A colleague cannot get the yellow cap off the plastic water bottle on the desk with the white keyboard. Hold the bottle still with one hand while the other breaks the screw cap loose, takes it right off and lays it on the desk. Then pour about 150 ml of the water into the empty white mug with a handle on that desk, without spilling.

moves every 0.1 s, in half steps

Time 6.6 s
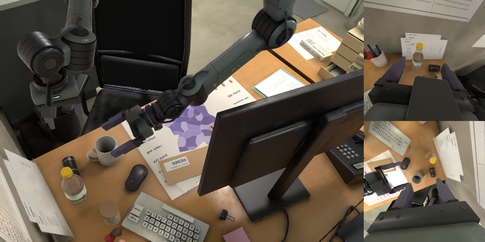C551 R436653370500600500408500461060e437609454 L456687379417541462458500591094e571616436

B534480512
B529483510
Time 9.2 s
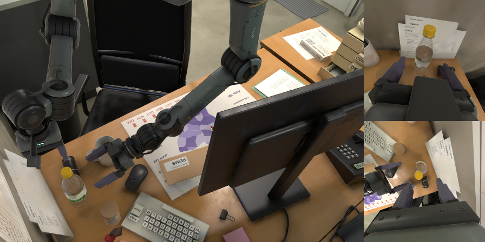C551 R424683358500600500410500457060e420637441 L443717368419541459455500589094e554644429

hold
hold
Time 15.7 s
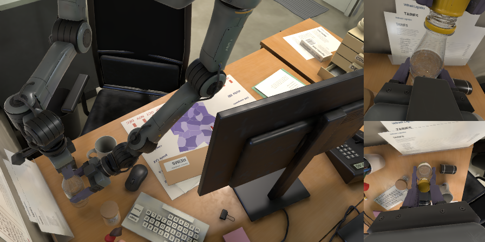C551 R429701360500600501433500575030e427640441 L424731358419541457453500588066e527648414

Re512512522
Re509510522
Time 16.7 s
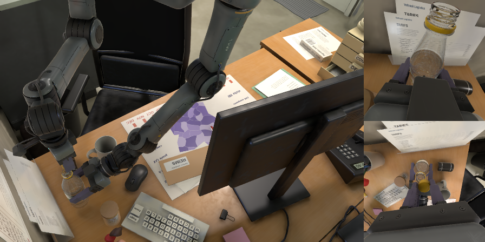C551 R430696366500600500434500575030e433644452 L424731358419541457453500588066e527648414

R520504587
R521514600500502500500
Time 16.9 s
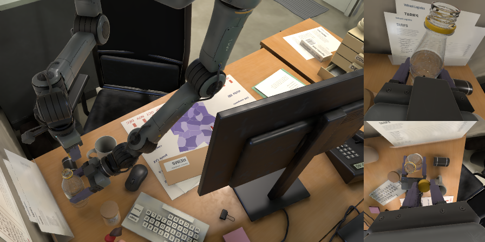C551 R432697376500600499434500575030e436647461 L424731358419541457453500588066e527648414

R524518603501504499500
R523518601
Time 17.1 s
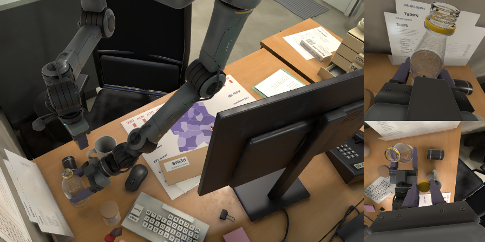C551 R435699388500600500436500576030e439648472 L424731358419541457453500588066e527648414

R523518601500502500500
R524518603500504500500
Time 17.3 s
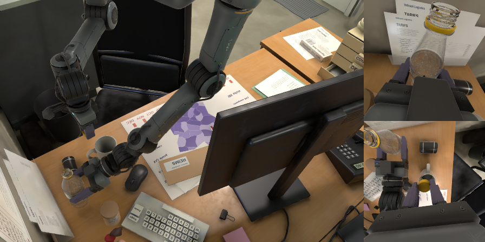C551 R438701399500600499436500577030e439648484 L424731358419541457453500588066e527648414

R523516601
R523516599501502499500
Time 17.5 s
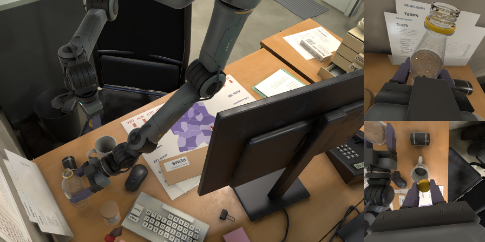C551 R440703410500600499437500578030e438647495 L424731358419541457453500588066e527648414

R523520601
R521530597500504500500
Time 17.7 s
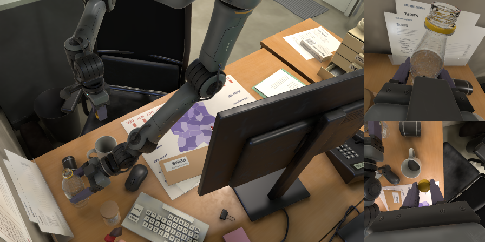C551 R443705421500600500438500578030e435644506 L424731358419541457453500588066e527648414

R520546587
R517566569e394476530
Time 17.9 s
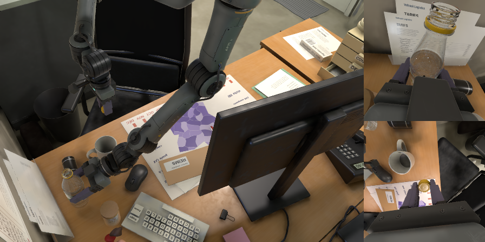C551 R445711430500600500439500579030e424641513 L424731358420541457453500588066e527648414

R511586547e404484496
R506600527
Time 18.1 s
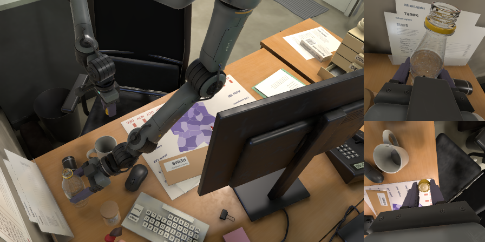C551 R446721435500600500439500579030e413639513 L424731358420541457453500588066e527648414

R501604510500502500500
R499604501
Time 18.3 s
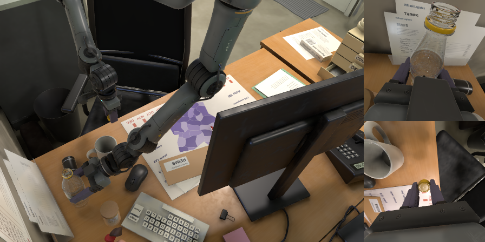C551 R446733436500600500439499580030e407640508 L424731358420541457453500588066e527648414

R499602499
R499588499
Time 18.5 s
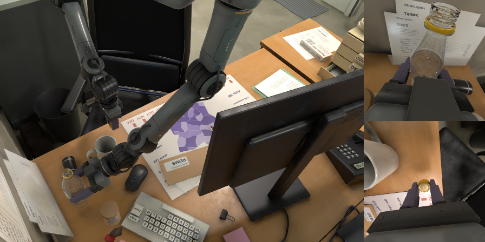C551 R446744436500600500439499580030e406641502 L424731358420541457453500588066e527648414

R499566499
R500544500
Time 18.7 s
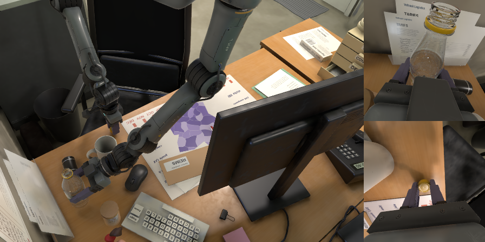C551 R446751436500600500439500580030e407643498 L424731358420541457453500588066e527648414

R500528500
R499516499
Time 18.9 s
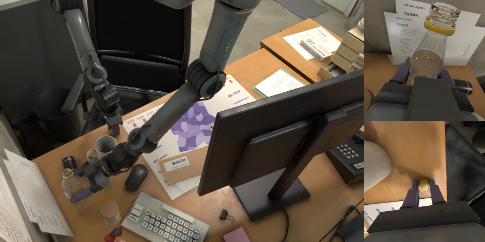C551 R446753436500600500439500580030e408643497 L424731358420541457453500588066e527648414

hold
hold
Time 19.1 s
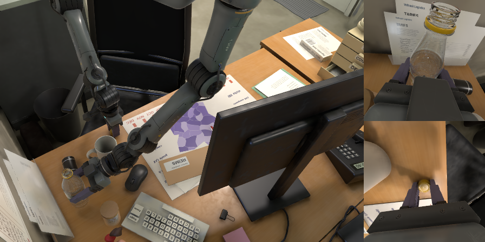C551 R446754435500600500439500580030e408643496 L424731358420541457453500588066e527648414

hold
R501500501500500500528
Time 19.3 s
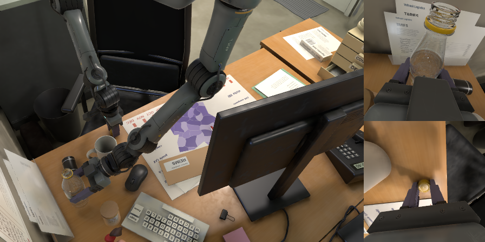C551 R446754435500600500439500580030e408643496 L424731358420541457453500588066e527648414

hold
hold
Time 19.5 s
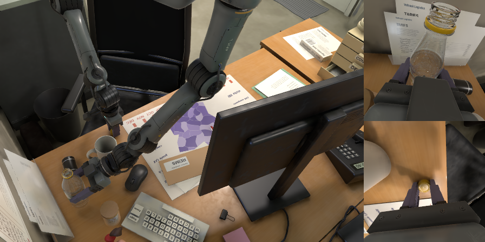C551 R446754436500600500439500580037e408643496 L424731358420541457453500588066e527648414

hold
hold
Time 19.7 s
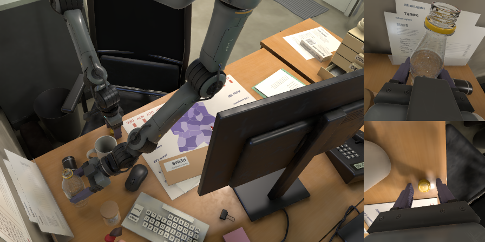C551 R446754436500600500439500580058e408643496 L424731358420541457453500588066e527648414

hold
R499494499
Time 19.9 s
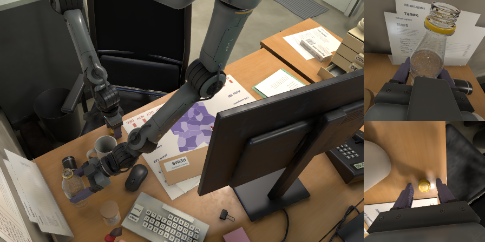C551 R446753436500600500439500580058e408643496 L424731358420541457453500588066e527648414

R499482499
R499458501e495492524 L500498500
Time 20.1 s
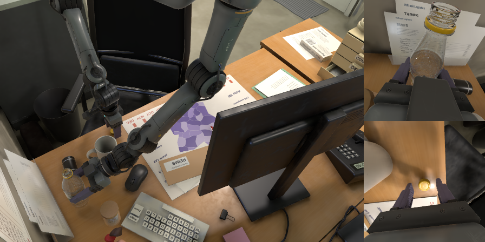C551 R446751436500600500439500580058e408643497 L424731358420541457453500588066e527648414

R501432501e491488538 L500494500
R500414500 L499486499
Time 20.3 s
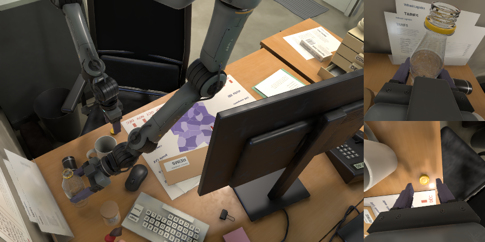C551 R447742436500600500439500580058e407642501 L424731358420541457453500588066e527648415

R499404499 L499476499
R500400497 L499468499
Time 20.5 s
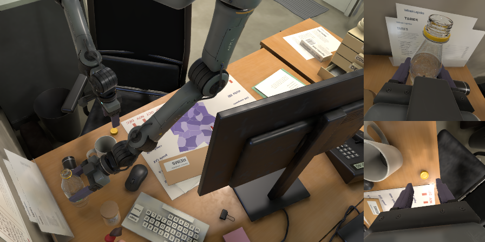C551 R446731436500600500439500579058e406640506 L424728358420541457453500588068e529648416

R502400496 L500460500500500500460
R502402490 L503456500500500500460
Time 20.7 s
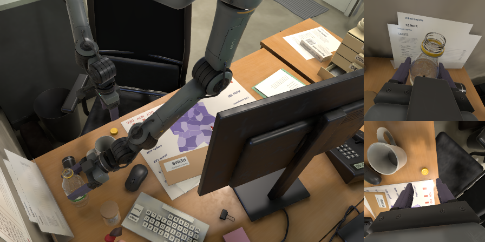C551 R446720435500600500439500580058e409639511 L424723358420541457453500588067e532648418

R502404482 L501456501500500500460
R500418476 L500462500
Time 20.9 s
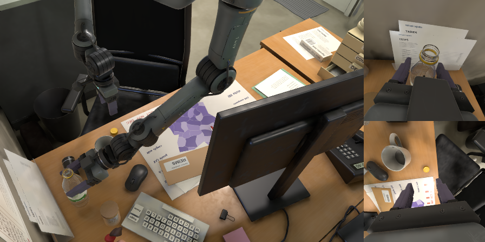C551 R447709433500600499439501580058e418639515 L424718358420541457453500588067e535649420

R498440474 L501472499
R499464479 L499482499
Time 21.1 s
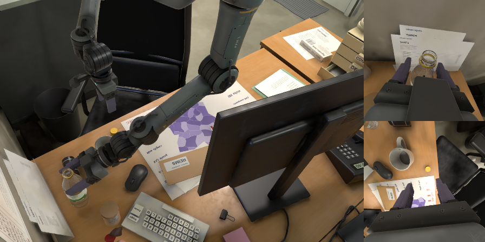C551 R446704430500600500439500580058e428640516 L424715358420541457453500588067e537649421

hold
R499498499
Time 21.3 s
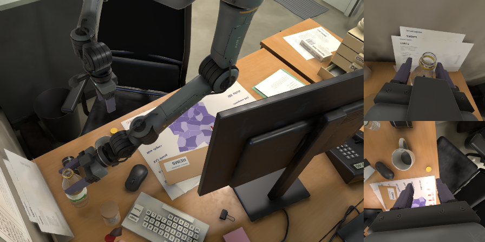C551 R446703429500600500439500579058e430640515 L424715358420541457453500588056e537649421

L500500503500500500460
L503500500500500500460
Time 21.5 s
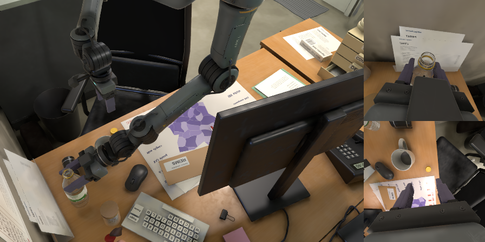C551 R446703429500600500439500580058e430640515 L424715358420541457453500588050e537649422

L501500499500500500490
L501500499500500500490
